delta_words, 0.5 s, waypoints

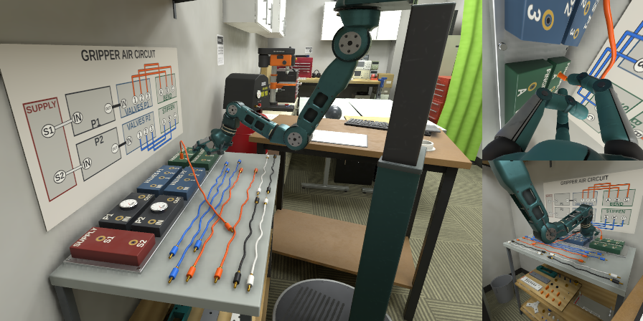R -179 397 1132, -84 52 16, -48 -85 24, 27, tips 0 29 107, 16 9 152, -16 9 152. Base. Camera 1350, 0 36 93, 100 0 0

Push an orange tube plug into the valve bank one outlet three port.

R right 80 down 13 near 149 tipnear 28 cw 16 tipright 12t500500499i500500500m500500500 B500500500
